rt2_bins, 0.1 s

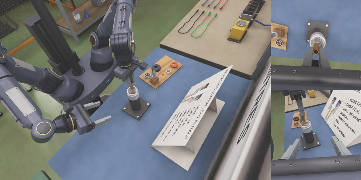R 467 -184 244, 24 86 -45, 96 -27 0, 80. L 460 8 228, 0 1 -100, 0 -100 -1, 15. Base. Camera 850 -328 832, -45 41 -79, 79 60 -14

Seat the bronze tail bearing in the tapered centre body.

0 128 128 128 128 128 128 70 128 128 120 128 128 128 236 128 128 128
